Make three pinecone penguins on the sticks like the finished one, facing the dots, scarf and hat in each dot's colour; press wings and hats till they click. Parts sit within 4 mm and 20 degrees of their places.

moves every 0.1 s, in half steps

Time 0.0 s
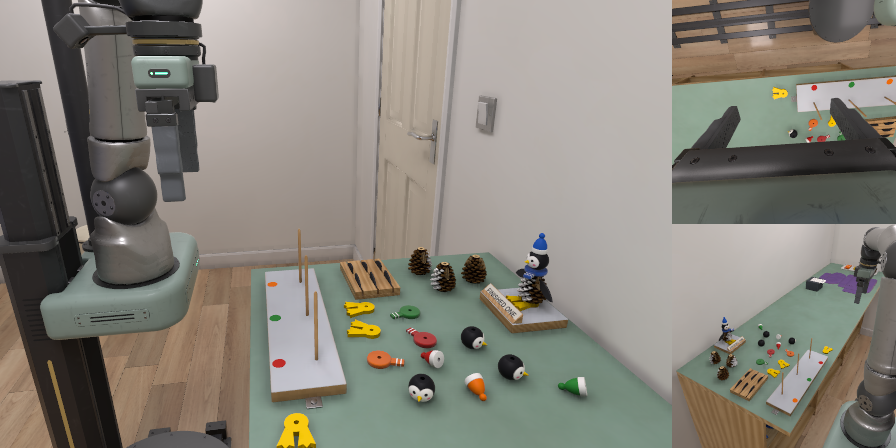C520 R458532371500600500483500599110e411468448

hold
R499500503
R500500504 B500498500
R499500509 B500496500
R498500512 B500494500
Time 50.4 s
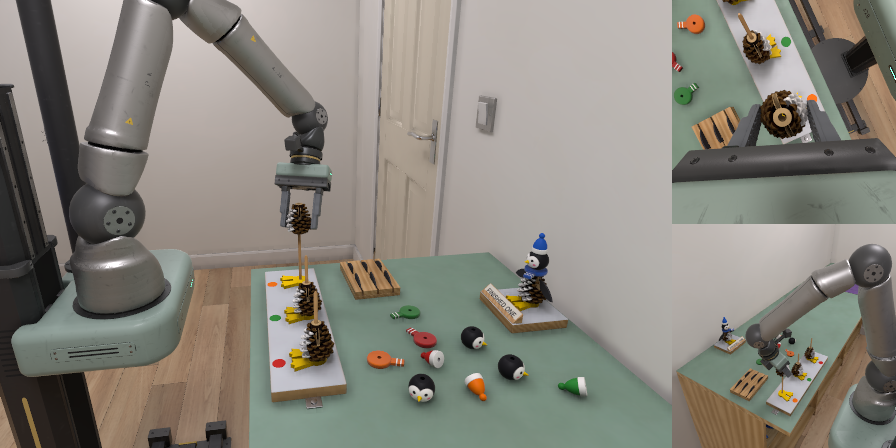C520 R481583468491589455402500518054e428473456

R500558500
R503568501
R500568500
R500568500
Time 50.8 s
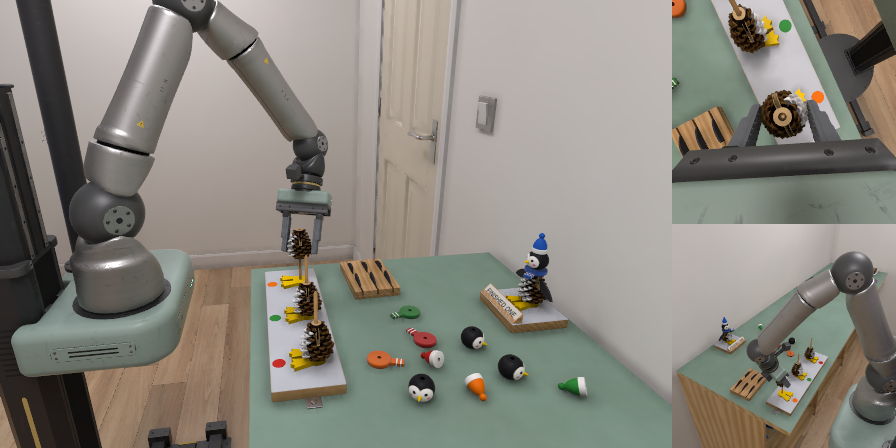C520 R481598468491589455402499518054e436477462

R502564499
R500552500e525524533
R500538500
R501524502
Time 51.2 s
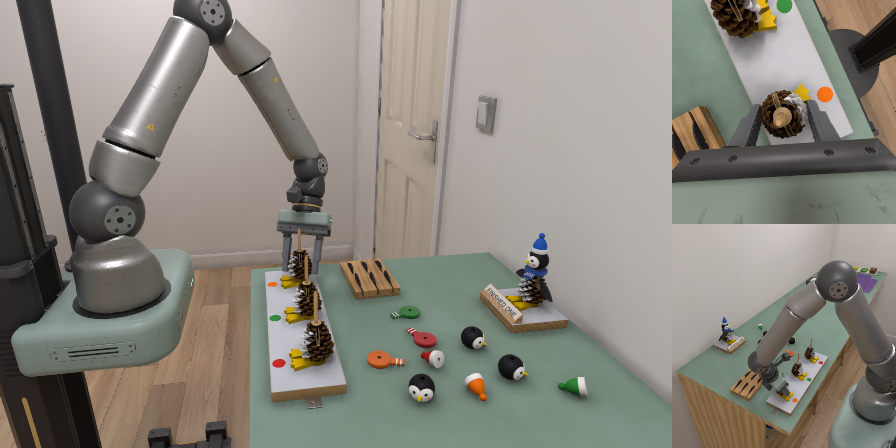C520 R481609468491589455402499518054e442482469

R502514499
R500506500
hold
hold
R500502500500500500519
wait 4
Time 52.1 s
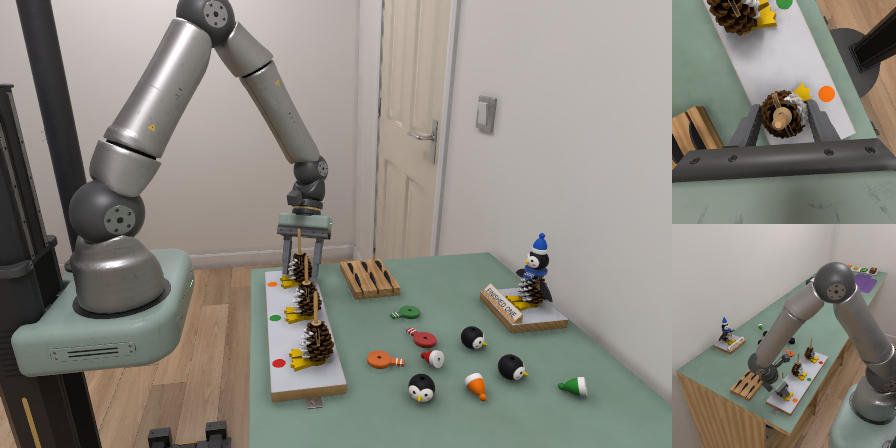C520 R481610468491589455402499518054e443483470

hold
hold
hold
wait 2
R504474514
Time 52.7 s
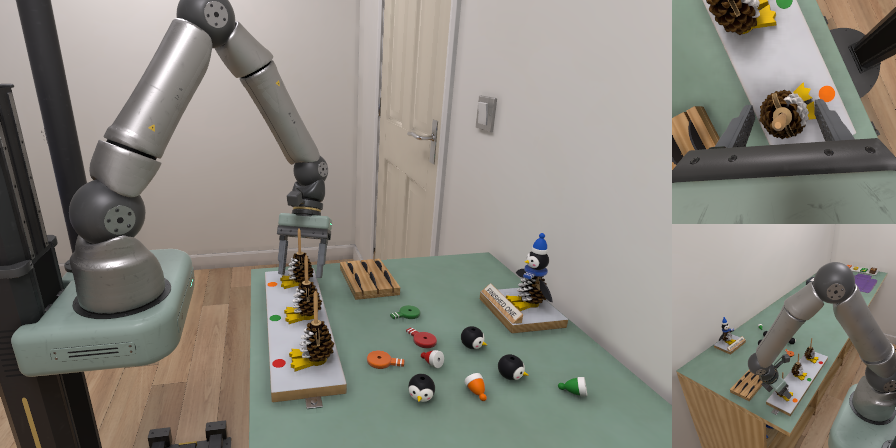C520 R481610468491589455402499518073e443483470

R511450530502498499500
R529446548513490499500
R552456561523480499500
R569476555536470498500
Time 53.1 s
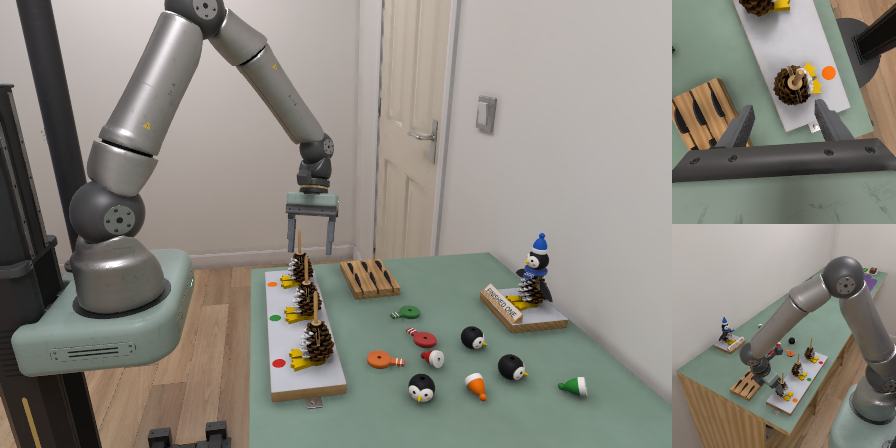C520 R488599478495593463401499510073e439479465

R576496542547464498500
R578508506548462499500
R573514471545466503500
R563518443528478504500
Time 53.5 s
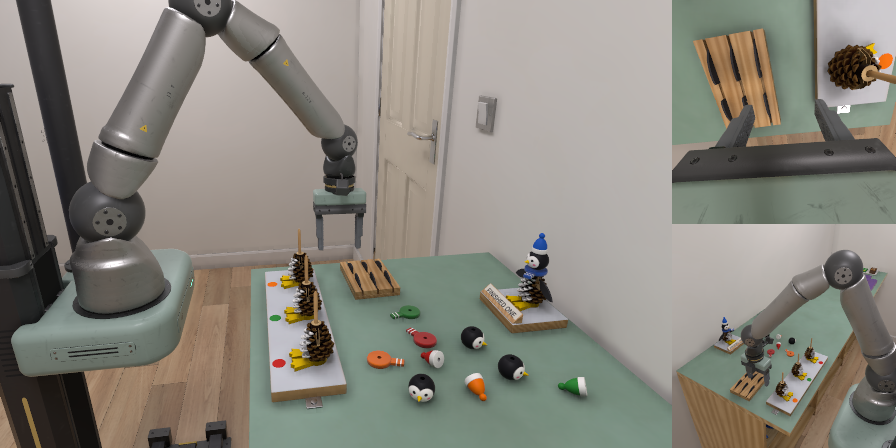C520 R503599482501600492401499486073e446479453

R554518432
R535512448
R518508466
R508504483
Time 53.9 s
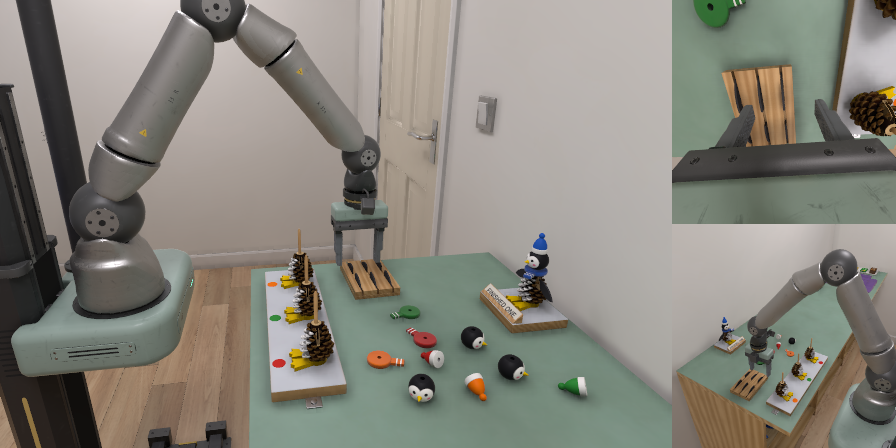C520 R513603469500600500402499479073e452481447

hold
hold
hold
R500500500502500499460
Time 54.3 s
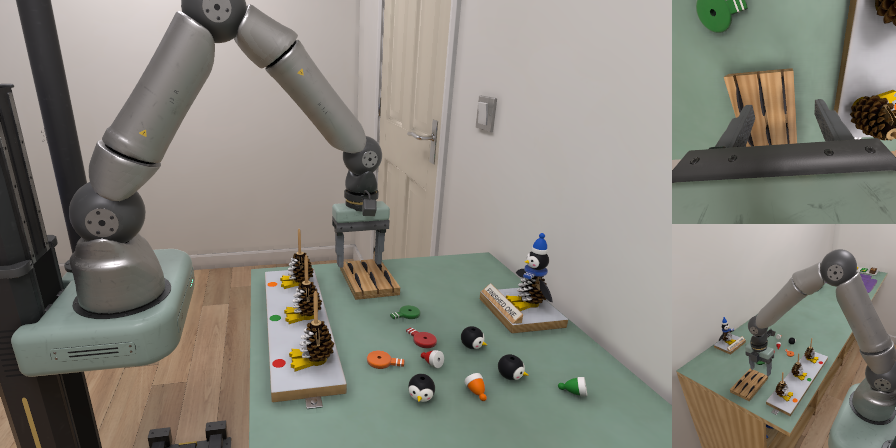C520 R513603468500600500402500479073e452481447

R500500500502500499460
R500500500500500500460
R498500501500500500482
hold
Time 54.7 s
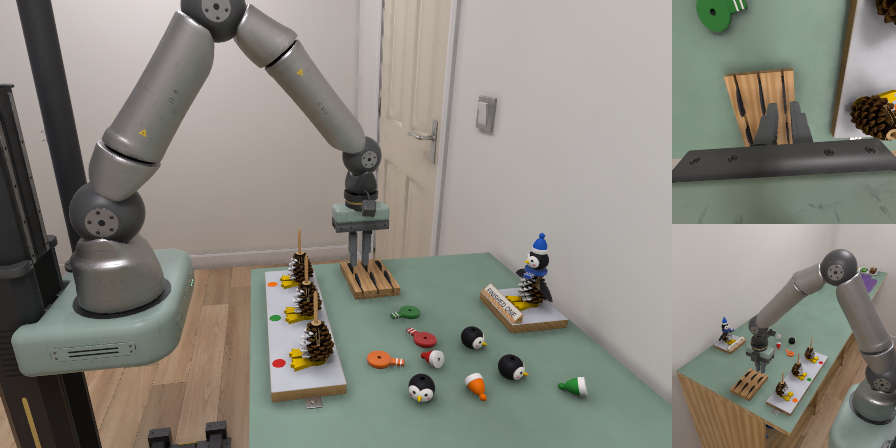C520 R513603468500600500402500479014e452481447

R500500500
R501516502
R500544500
R500556500
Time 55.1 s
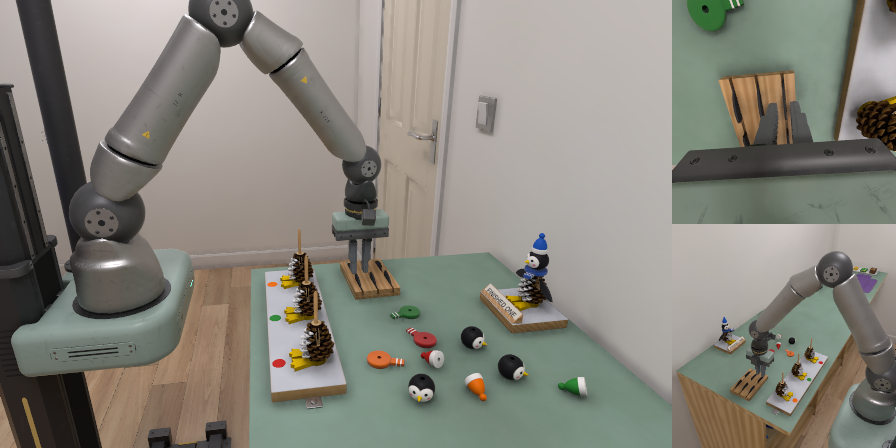C520 R513609468500600500402500479014e455483447

R500546500
R500526500
R500510500
hold
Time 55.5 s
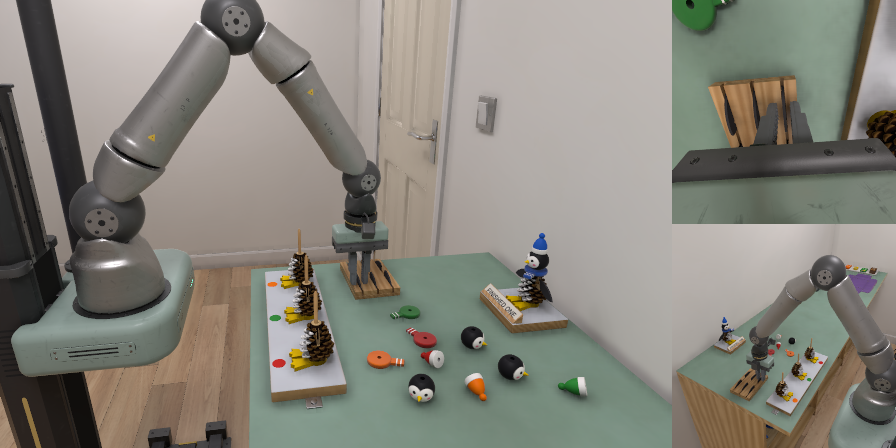C520 R513614468500600500402500479014e459486449

R500500500
hold
R500500500500500500497
hold
R500500500500500500497
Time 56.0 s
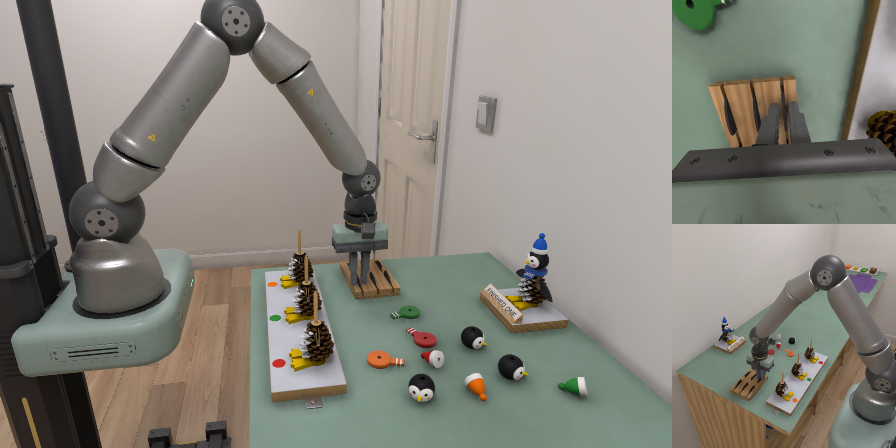C520 R513614468500600500402500479006e459486449

hold
R500500500500500500497
hold
hold
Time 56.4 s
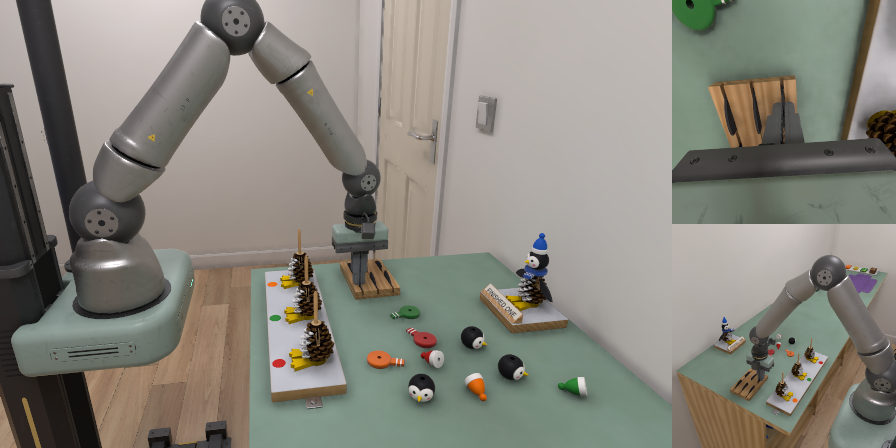C520 R513614468500600500402500479002e459486449

hold
R500492500
R500478500
R495460498
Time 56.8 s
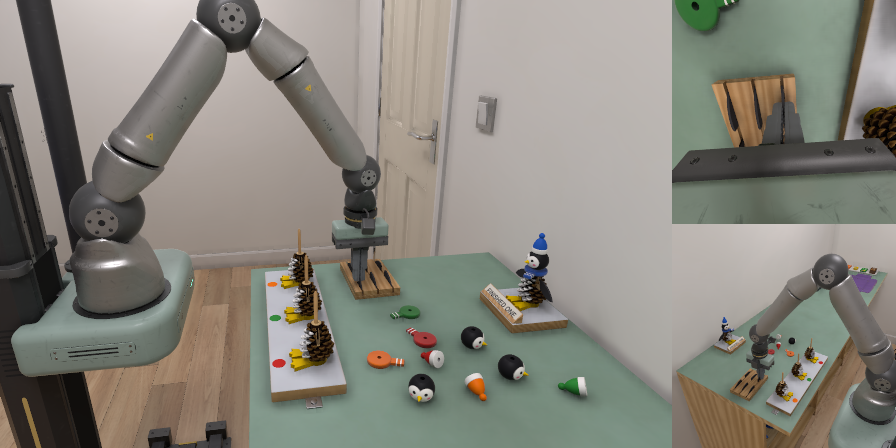C520 R513611468500600500402500479002e457485448

R485444495
R457438490500502500500
R418444480500504500500
R396454475500504500500
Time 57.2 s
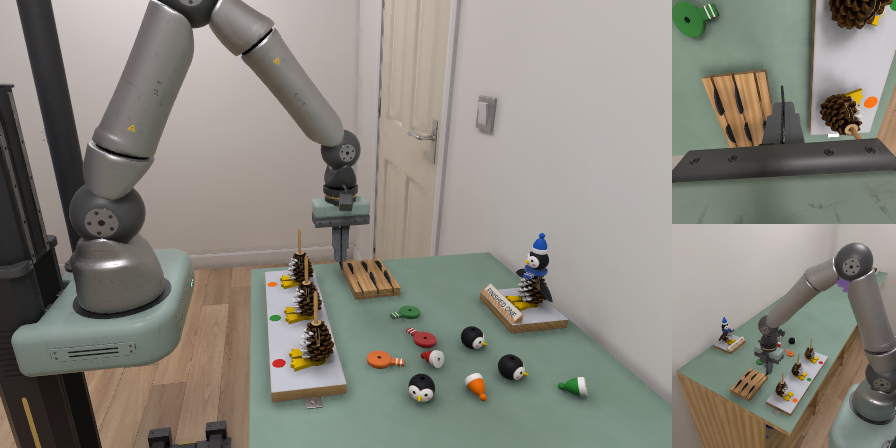C520 R500598465501600500402501481002e443476444

R395464473500504500500
R412474476501504502500
R441484484
R471496493
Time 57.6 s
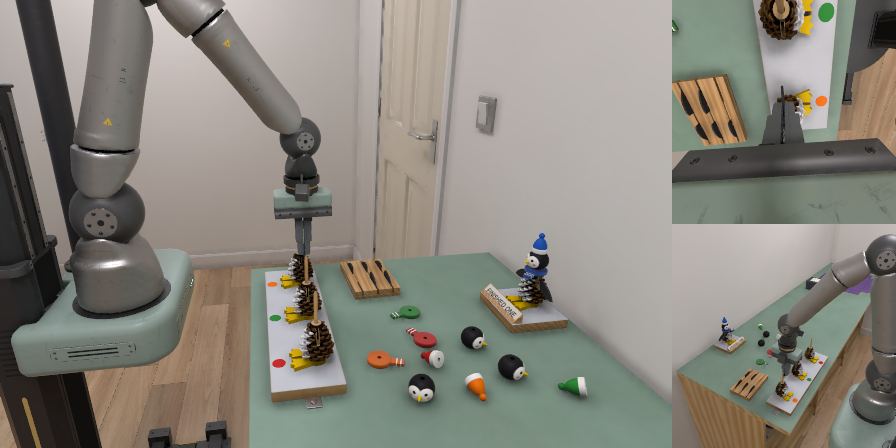C520 R484593461501600501401501483002e425469440

R488504498
R497506499
hold
hold
hold
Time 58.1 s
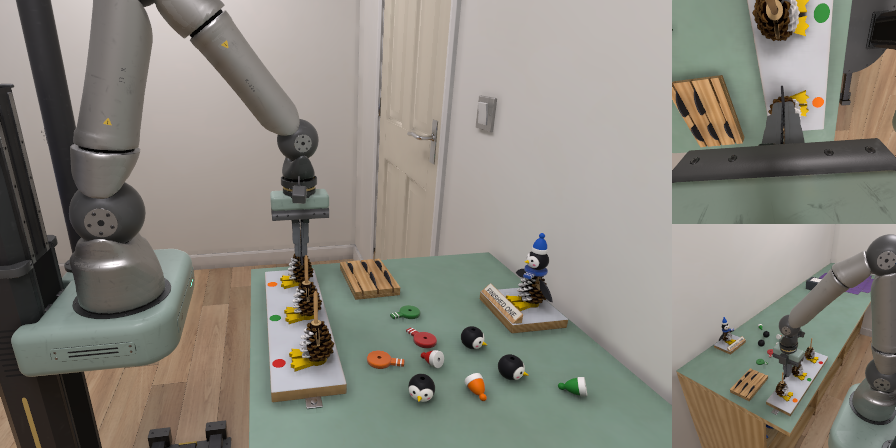C520 R483594461500600501401500483002e425469439

R502510499498500501497
R502518499
R503522501
R500524500
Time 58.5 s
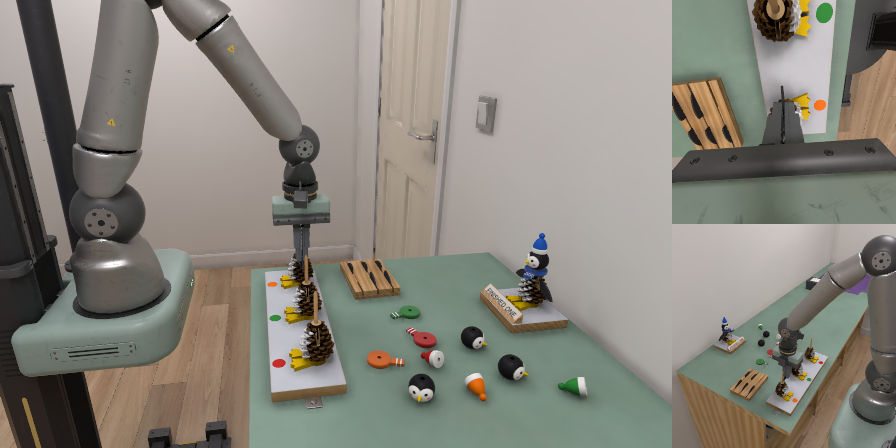C520 R483597461500600500401500483002e428470440

R500524500
R500520500
R498518501
R498516501
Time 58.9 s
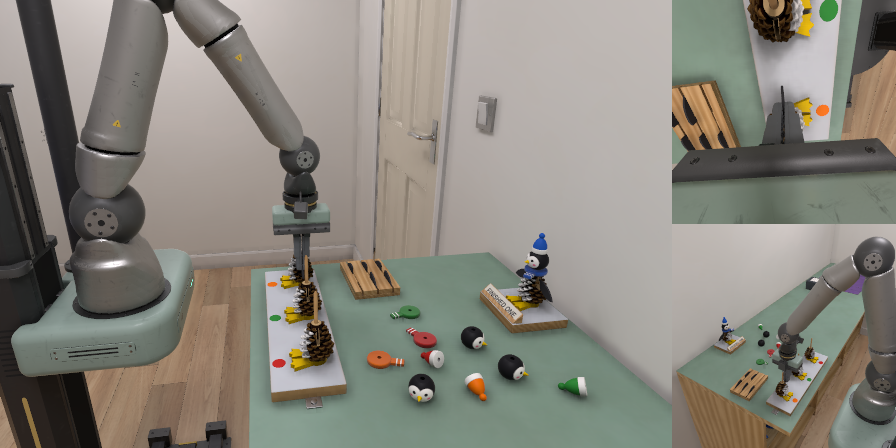C520 R483602461500600500401500483002e432471441

R501512502
R500516500
hold
hold
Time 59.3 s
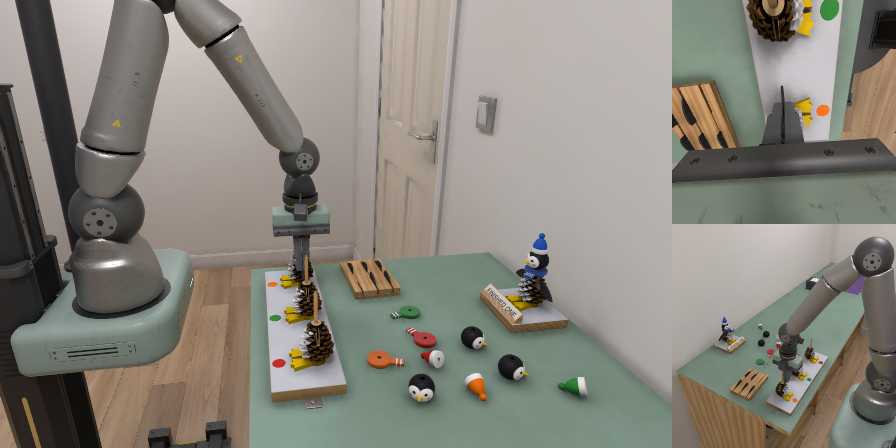C520 R483602461500600501401500483002e432471441

R501508502
R501500502
R501496502499500498500
R500494500
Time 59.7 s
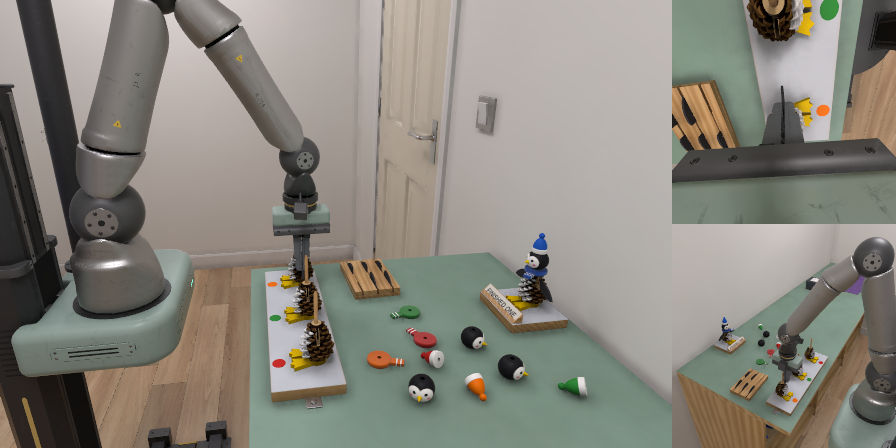C520 R483602461500600500401500483002e432471441

hold
hold
hold
R500502500
R500506500
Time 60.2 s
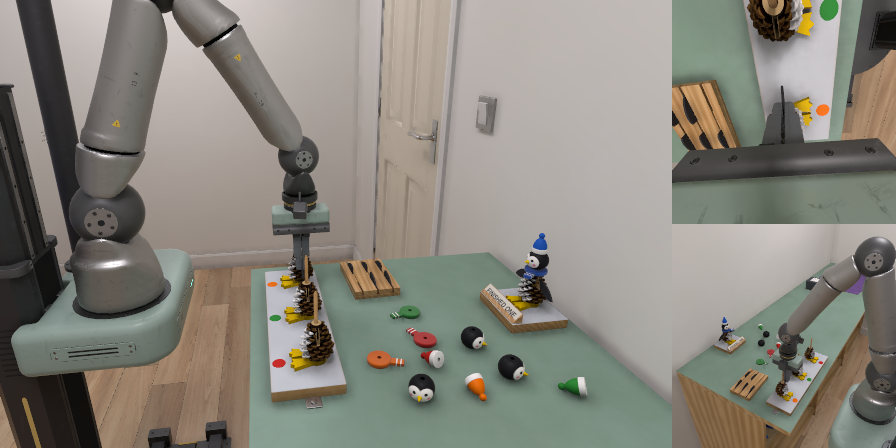C520 R483602461500600500401500483002e431471441

hold
hold
hold
R500500500500500500516
hold
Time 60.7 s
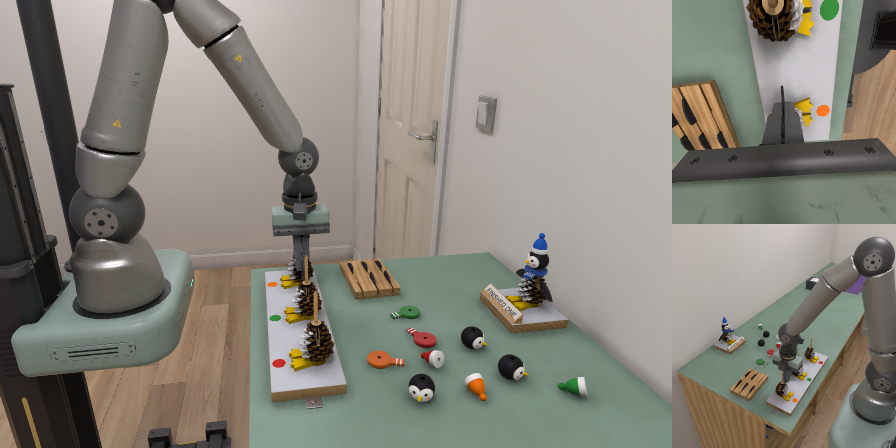C520 R483602461500600500401500483013e432471441

hold
hold
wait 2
R503470501
R513446505
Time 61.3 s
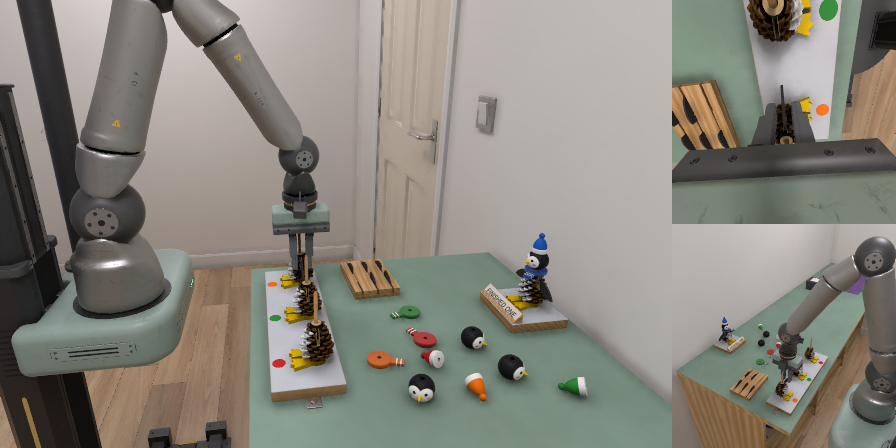C520 R483599461500600500401500483018e429470441

R551458513
R592486522498498501500e556520520
R609514526498496501500e586534529
R608530528500496500500e597544529
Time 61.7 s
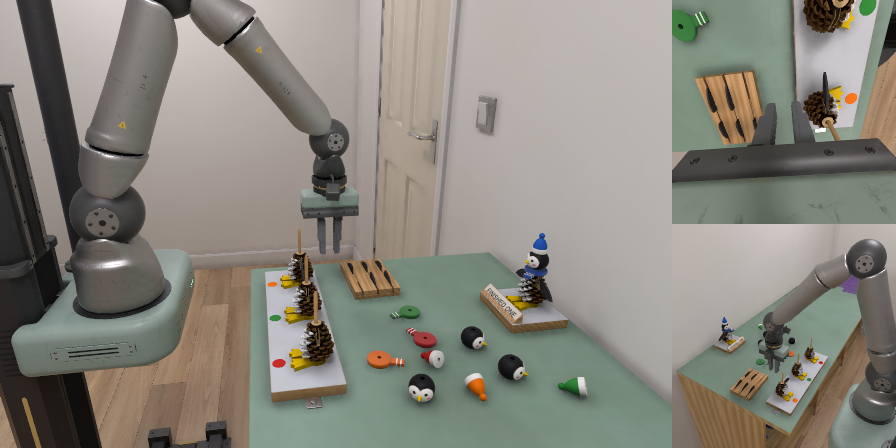C520 R500595465500600500402500482018e438474444

R603538524500496500500e591548525
R589536521
R563526517
R539514510
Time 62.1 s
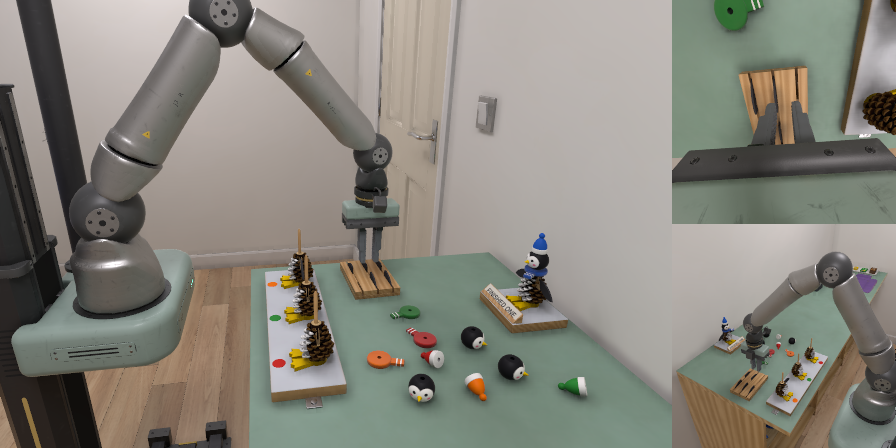C520 R519602470499600499402499480018e455483448

R517506504
R505502502
hold
hold
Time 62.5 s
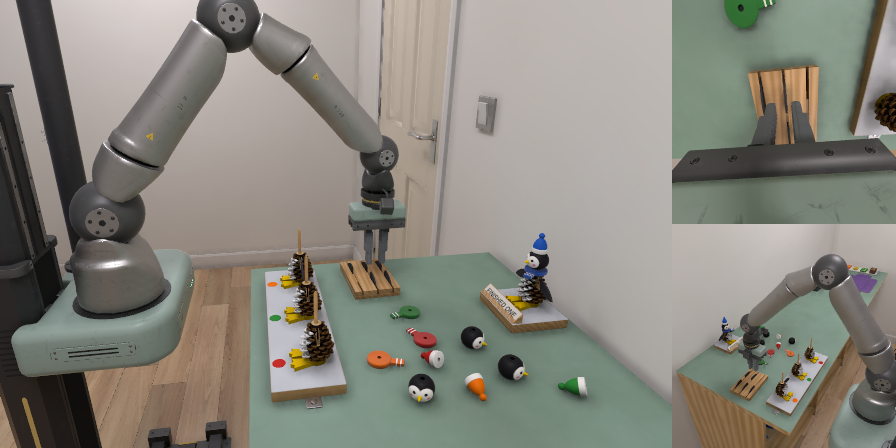C520 R522603471500600500402500480018e457485449

R499530498500498500496
R499556498
R499554498
R499536498
